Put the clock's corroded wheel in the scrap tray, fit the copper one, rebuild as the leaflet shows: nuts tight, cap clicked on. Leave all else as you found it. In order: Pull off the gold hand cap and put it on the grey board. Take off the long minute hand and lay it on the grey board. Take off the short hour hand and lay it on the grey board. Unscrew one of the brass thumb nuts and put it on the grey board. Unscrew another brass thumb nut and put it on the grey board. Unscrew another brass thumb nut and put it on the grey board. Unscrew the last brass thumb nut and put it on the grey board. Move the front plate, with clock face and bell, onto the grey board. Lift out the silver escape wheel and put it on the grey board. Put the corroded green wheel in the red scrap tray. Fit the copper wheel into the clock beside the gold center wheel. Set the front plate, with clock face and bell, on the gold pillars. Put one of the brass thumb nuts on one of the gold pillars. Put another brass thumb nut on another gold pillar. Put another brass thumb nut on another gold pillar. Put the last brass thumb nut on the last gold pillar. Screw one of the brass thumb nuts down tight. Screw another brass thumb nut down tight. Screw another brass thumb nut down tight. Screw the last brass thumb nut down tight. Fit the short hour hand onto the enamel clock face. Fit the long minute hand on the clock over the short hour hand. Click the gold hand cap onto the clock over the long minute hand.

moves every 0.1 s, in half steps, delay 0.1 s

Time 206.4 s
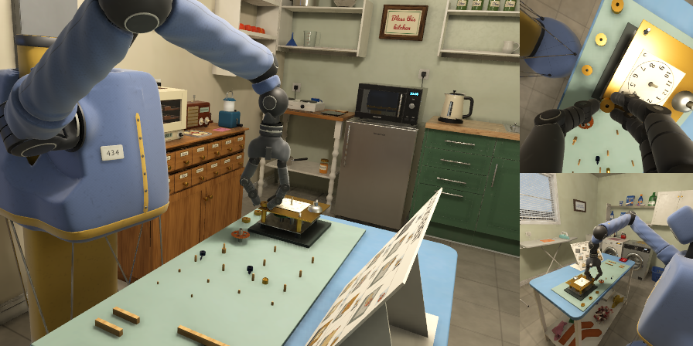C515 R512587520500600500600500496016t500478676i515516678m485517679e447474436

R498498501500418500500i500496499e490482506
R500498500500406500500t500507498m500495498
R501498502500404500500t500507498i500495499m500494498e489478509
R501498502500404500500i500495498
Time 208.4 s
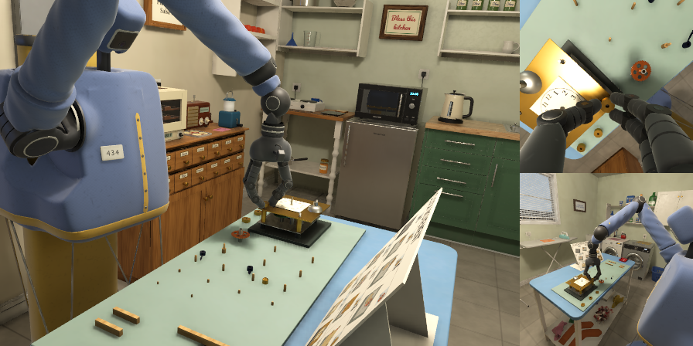C515 R513587520500600500406500466013t500480676i515515677m485516678e437449455

R496498505503400501500e490476530
R496500505503402501500
R496498505500400500500
R498500504500402500500e491478534
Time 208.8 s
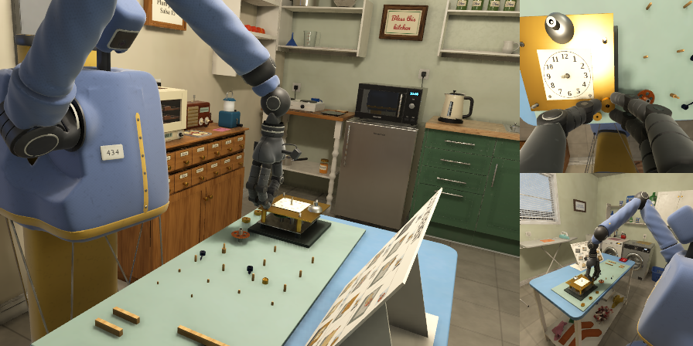C515 R513587520499600500463499407013t500481676i515516678m485516678e434442464

R498500504502400499500
R497498502502400499500e488480534
R497500502500400500500
R497500502500400500500
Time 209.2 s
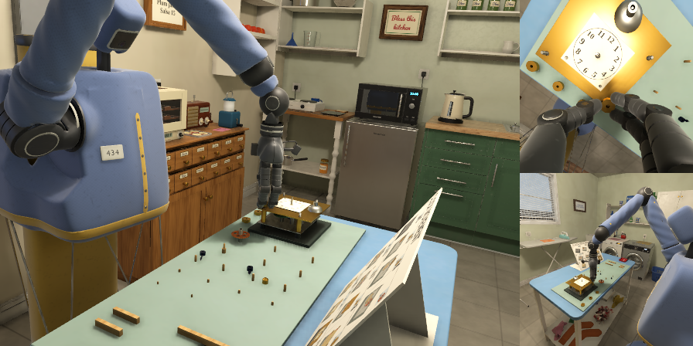C515 R512587520500600499536499407013t500481676i515516678m485517678e431437473

R498500501501400502500e492482536
R498500501501406502500
R498498501500440500500
R498500501500478500500
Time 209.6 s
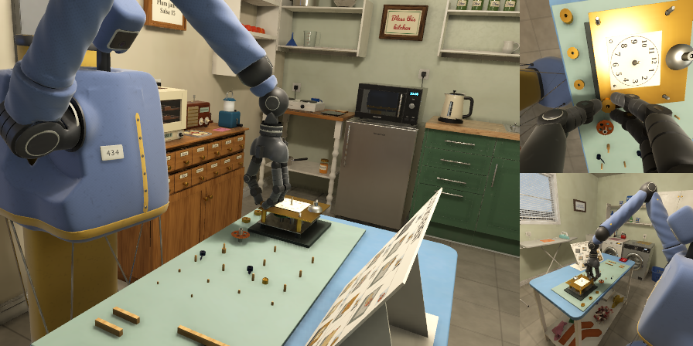C515 R512587520500600499583500444013t500481676i515516678m485517678e430433479

hold
hold
R499498503
R500496504
R500492504
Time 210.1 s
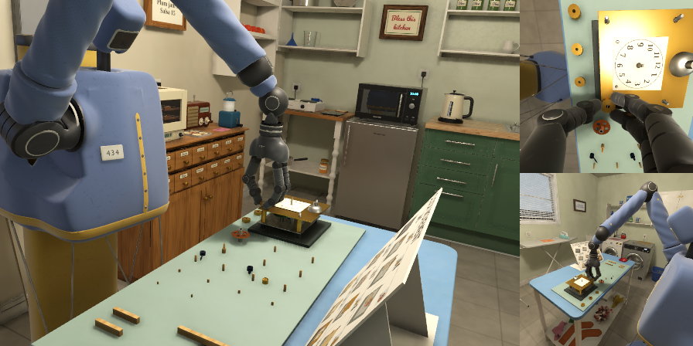C515 R512587520500600499585500448013t500481676i515516678m485517678e429433480

R499486503
R499478503
R497476502500502500500
R488480500500516500500
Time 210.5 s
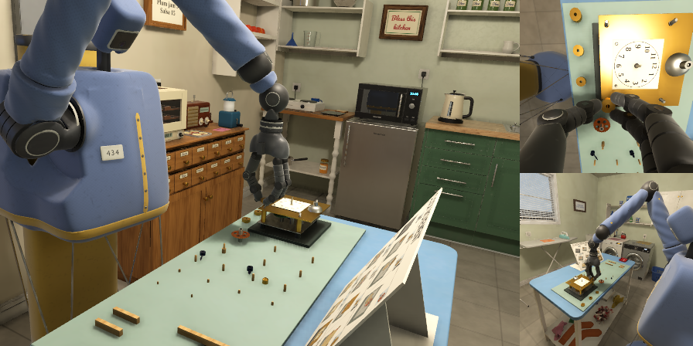C515 R512584520500600499585500448013t500481676i515516678m485517678e428432480

R478486499500534500500
R469498500500556500500e497518443
R464508499498576501500e508530426
R463516497498586501500e509530435
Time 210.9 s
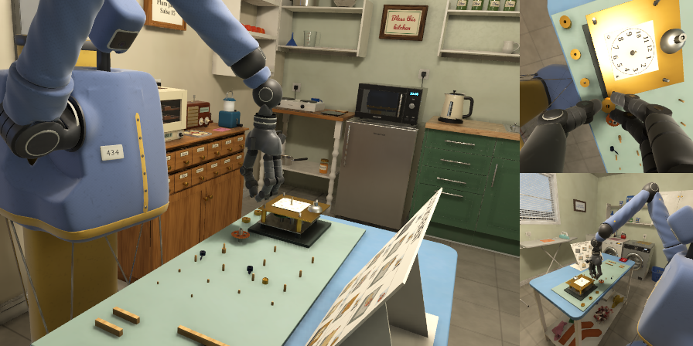C515 R507583520500600500565500424013t500481676i515516678m485517678e425432473

R466518498497586499500e505524452
R465522501498586501500e507524458
R467522500500586500500e508522460
R466524498498586501500e510524460
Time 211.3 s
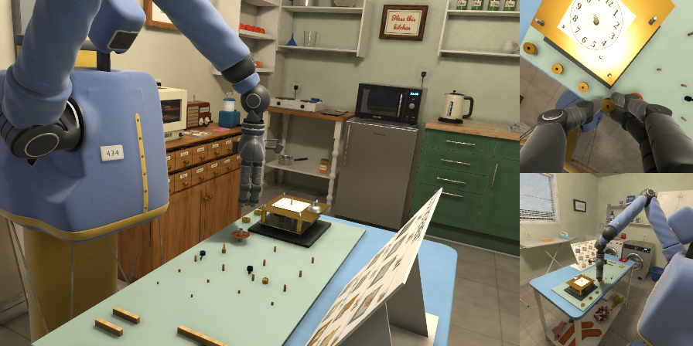C515 R499587519499600500505500400013t500481676i515516678m485517678e426438461

R470526498498582501500e512526462
R474530500498566501500e514526470
R481532500500544500500e518524479
R488540503500524500500
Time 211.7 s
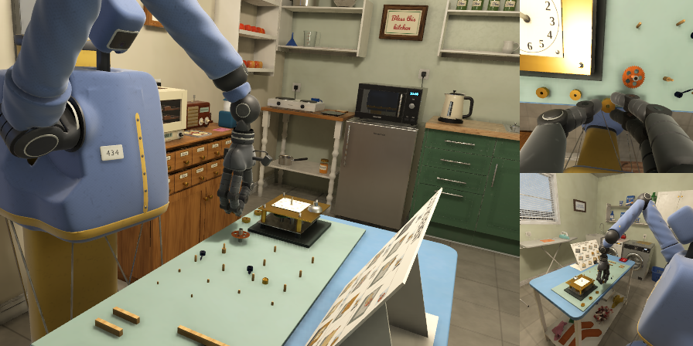C515 R493595518499600500449500414013t500481676i515516678m485517678e429444453

R495544503
R499538503
R499528503
R499520503
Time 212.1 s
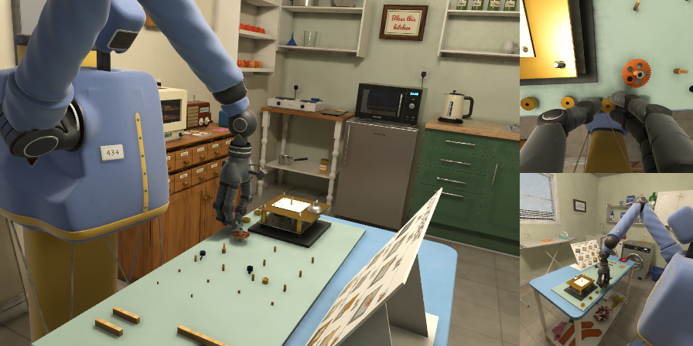C515 R492604518499600500446500416013t500481676i515516678m485517678e435449452

R498514501
R499506503499500498500
hold
hold
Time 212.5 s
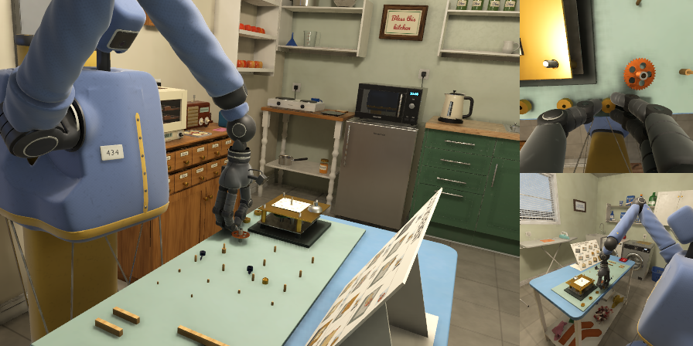C515 R492606518499600500446500416013t500481676i515516678m485517678e436450452

hold
Rt500503499i500497499m500497499
Rt500499500i500499500m500499500
Rt500498500i500502500m500501500
Rt500497500i500503500m500503500
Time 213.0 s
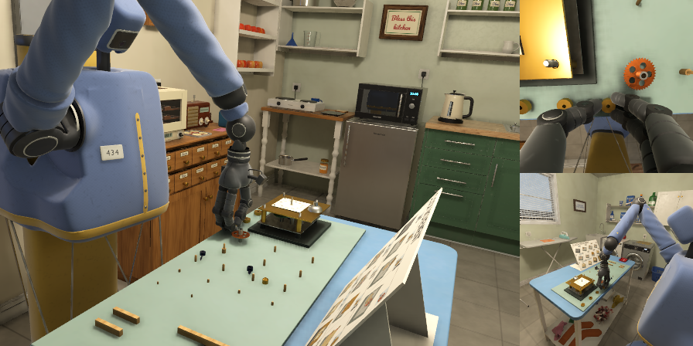C515 R492606518500600500446500416014t500481676i515517678m485518678e436450452

Rt500496500i500504500m500504500
Rt500493500i500507500m500508500
Rt500492501i500508500m500508500
Rt500492501m500505500
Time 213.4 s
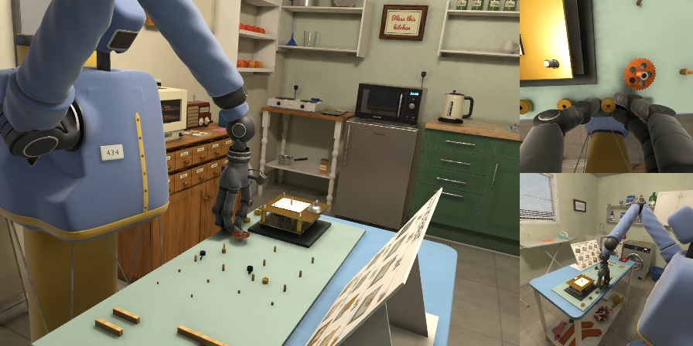C515 R492606518500600500446500416024t500476676i515522678m485523678e436450452

Rt500494501i500503500
Rt500495501
R499496503i500499500
R499488503
R499474503t500501500e482486502
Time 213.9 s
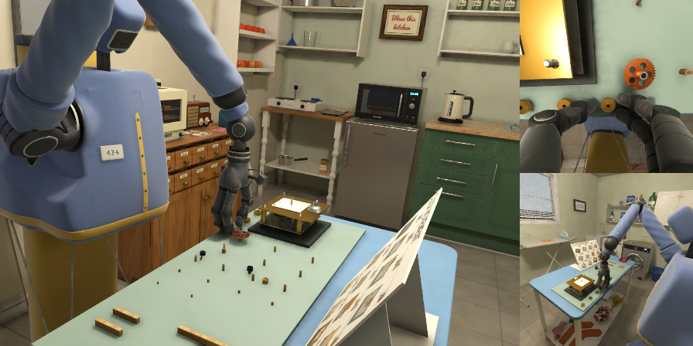C515 R492605518499600500446500416034t500470677i515526678m485526678e435450452

R499458503t500503500e473478503
R499452503e469478500
R500456500t500502500e473482498
R506464501t500492500i500510500m500509500e482486502
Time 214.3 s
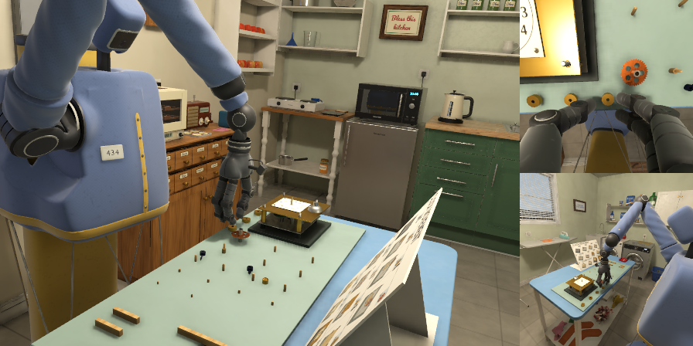C515 R492598518500600500446500416032t500472677i515525678m485526678e431446453

R515468505500498500500t500483500i500518500m500517500
R521474508500492500500t500476500i500525500m500524500
R525478510500486500500t500473500i500527500m500527500
R527478509498482501500t500473500i500528500m500528500
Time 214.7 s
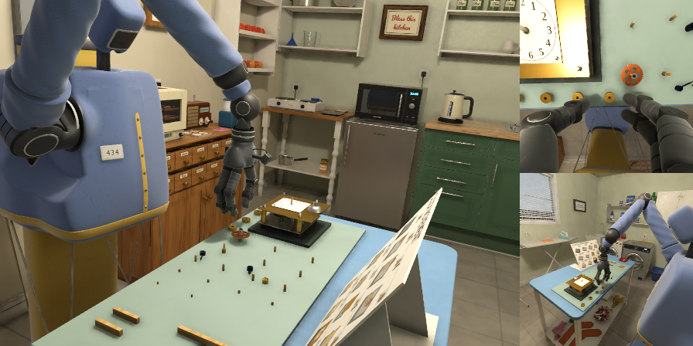C515 R495591518500600500449500414061t500457677i515541678m485540678e428443454

R530480510500478500500t500473500i500528500m500528500
R530482510500472500500t500473499i500528499m500527499
R530482510500466500500t500475498i500526498m500522499e504492526
R530482510500460500500t500484499i500519498m500518498e505490530
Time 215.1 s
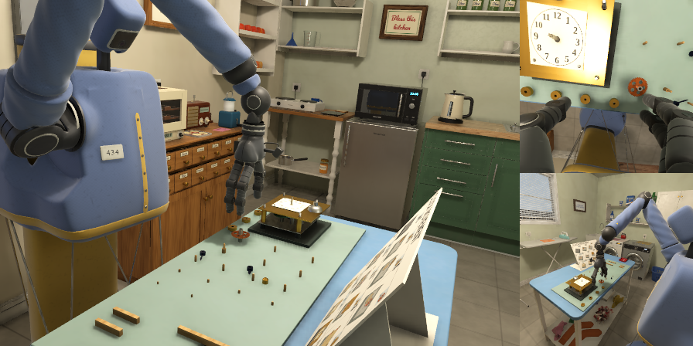C515 R502587520499600500467499406138t500419677i515580678m485579679e429441460

R531484511500456500500t500492499i500510498m500512498e506490529
R530484510500452500500t500494498e508490528
R531484509500448500500m500502499e506490529
R532486510502444499500t500498499e506490532
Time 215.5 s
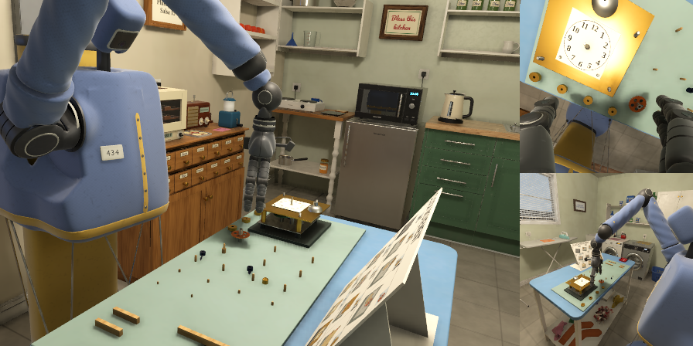C515 R508584521499600499496499400153t500407676i515594676m485594676e430439465

R532486510502444499500e507492533
R531486511500444500500
R531486511499444498500
R532488510499446498500
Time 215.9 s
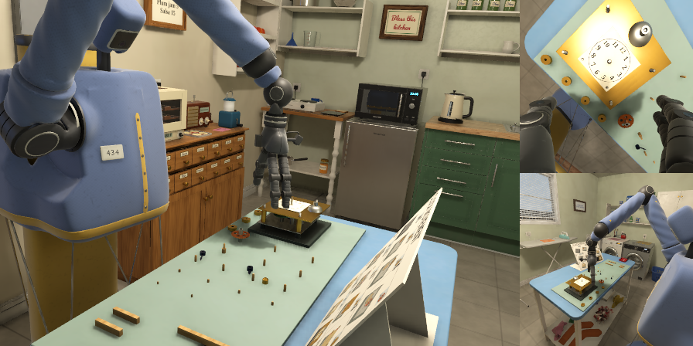C515 R515581523499600500538500408153t500405675i515594676m485594676e431436473

R531488509500450500500
R532488510502454499500
R532490510500460500500
R532492510500466500500
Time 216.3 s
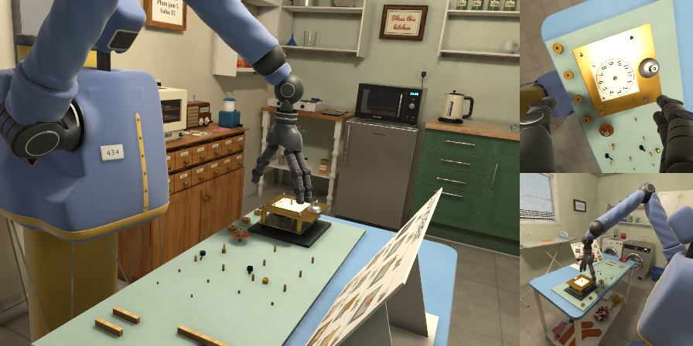C515 R522579525500600499571500429153t500405675i515594676m485594676e432435480

R534494512500470500500
R534496509500474500500
R532500510501480497500
R527506509501486497500e518508522
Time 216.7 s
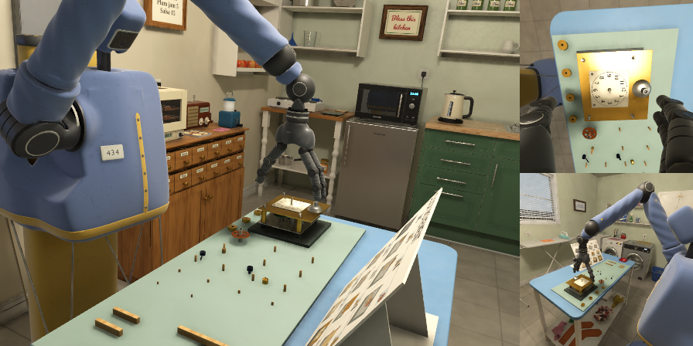C515 R529578527499600499585500448153t500405675i515594676m485594676e436435487

R518510505500492500500e518510517
R510508505500496500500
hold
R498500501
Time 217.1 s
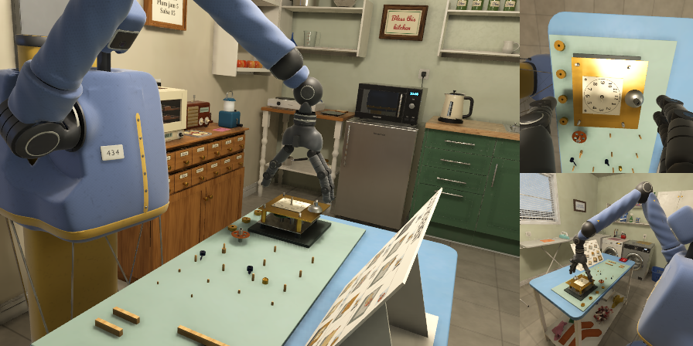C515 R534580528500600500589500454153t500405675i515594676m485594676e439437490

hold
hold
hold
R499508503499498498500
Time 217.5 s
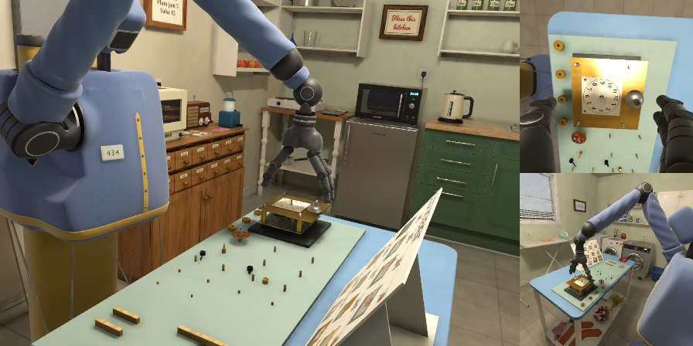C515 R534580528500600500589500454153t500405675i515594676m485594676e439437490

R498516501498498497500
R498524501
R498528501
R499534503
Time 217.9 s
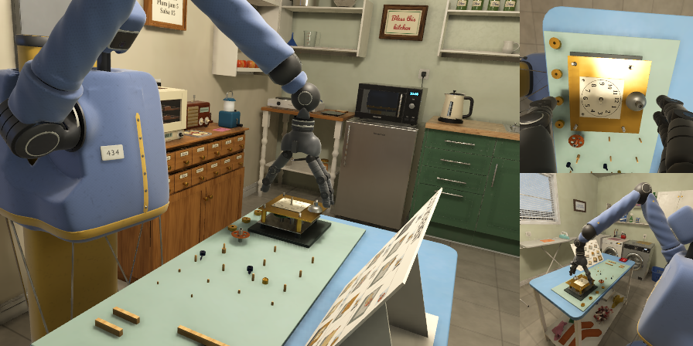C515 R534585527501600499589498455153t500405675i515594676m485594676e441439490

R499536503
R499532503
R499526503
hold
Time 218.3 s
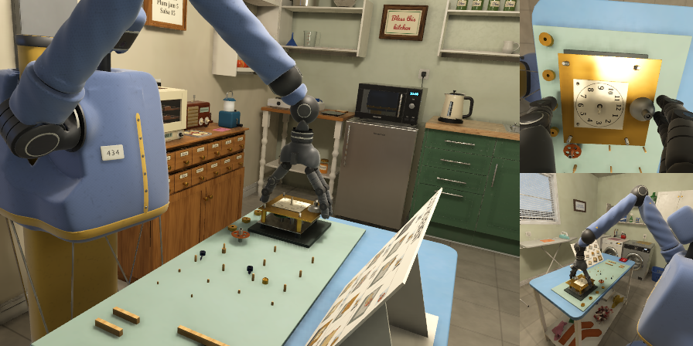C515 R534592528501600499589498455153t500405675i515594676m485594676e444441489

R498502501
hold
Rt500511502i500492502m500492502
R499498503t500513502i500489502m500489502
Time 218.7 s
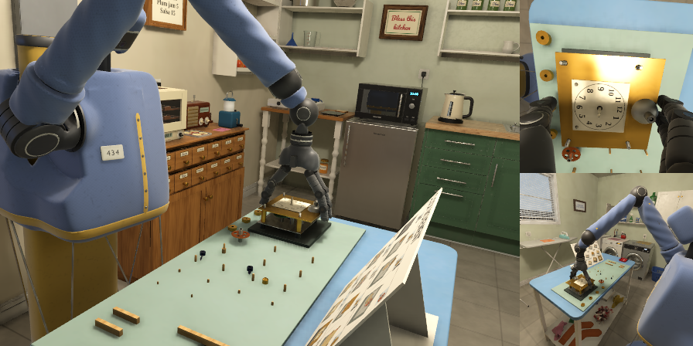C515 R534593527501600499589498455153t500405675i515594676m485594676e445442489

Rt500508501i500491501m500491501
Rt500499500i500498501m500498501
Rt500513505i500488504m500488504
Rt500529507i500477507m500477507
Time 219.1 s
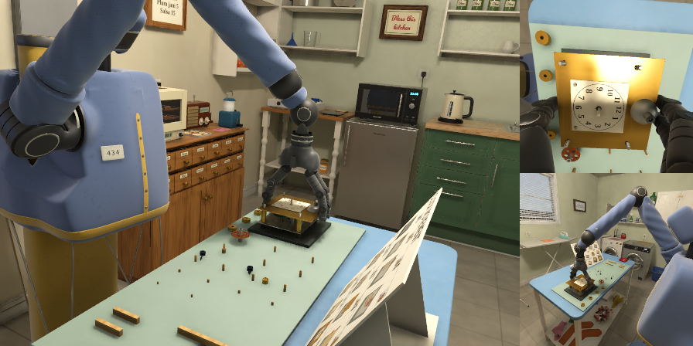C515 R534593527501600499589498455153t500412676i515588677m485588677e446442489

Rt500542506i500467507m500467507
hold
Ri500467506m500467506
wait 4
R501496502
R501494502
R499492503
R499488503
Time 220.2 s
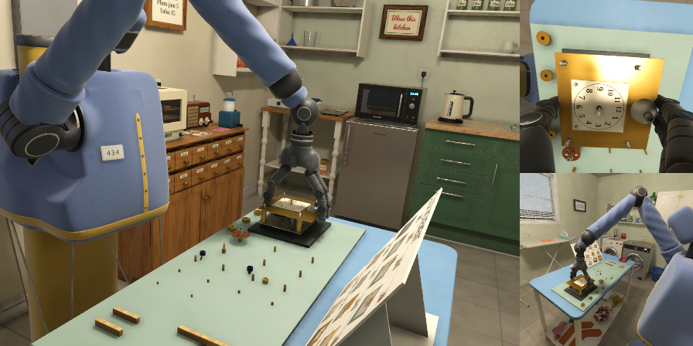C515 R534593527501600499589499455149t500415678i515586678m485586678e445442489

R499484503
hold
R498490501
hold
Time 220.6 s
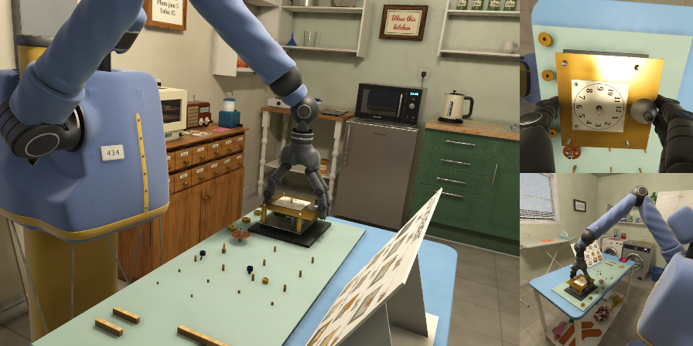C515 R534592528501600499589498455149t500415678i515586678m485586678e445441489

hold
hold
R499484503
R499474503501500502500
R501462502
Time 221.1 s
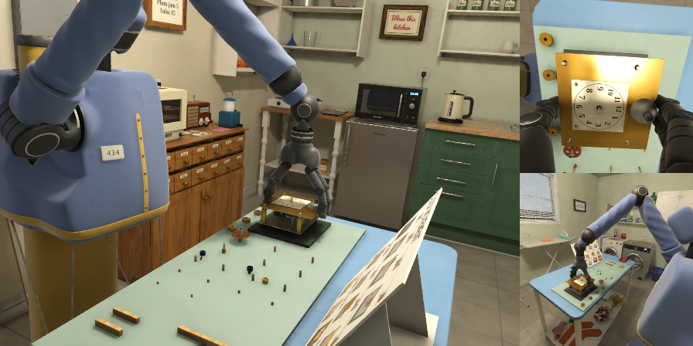C515 R534590528501600499589498455149t500415678i515586678m485586678e444441489

R499460498
R497462483500502500500
R493468462500504500500
R489472434500510500500
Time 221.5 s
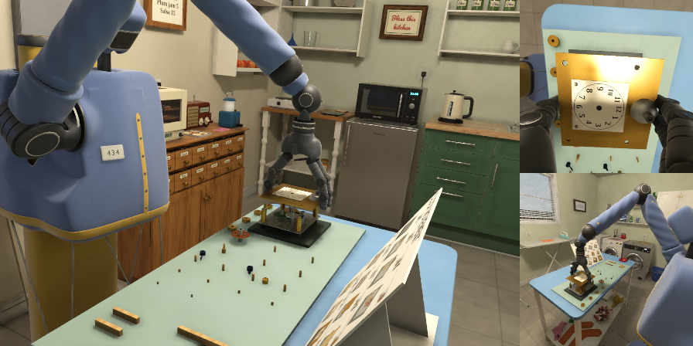C515 R534583525501600500589499454149t500415678i515586678m485586678e440438488

R486478414500516500500
R484486404500520500500
R482494400500524500500
R482502400498526501500e481504448
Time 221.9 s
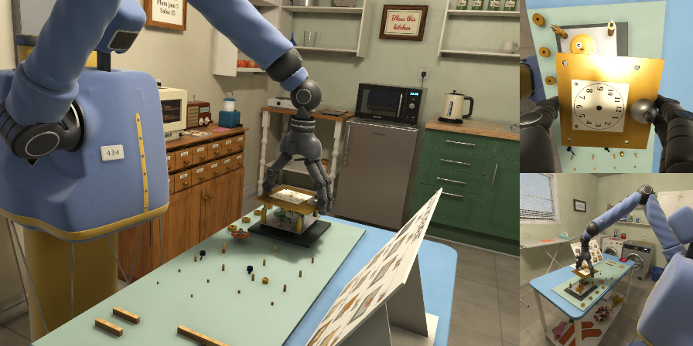C515 R531581506501600500582500443149t500415678i515586678m485586678e434437478

R484508404498524501500e486508452
R485520408498522501500e491516451
R486532414499518498500e499524446
R489550434499512498500e515544429
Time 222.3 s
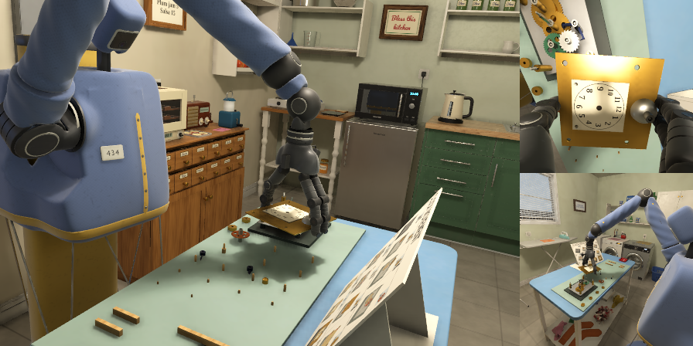C515 R527586482500600500570500429149t500415678i515586678m485586678e430440462

R491564456497506499500e528552435
R494566480e533546463
R499550498e531534485
R500532507e524528485
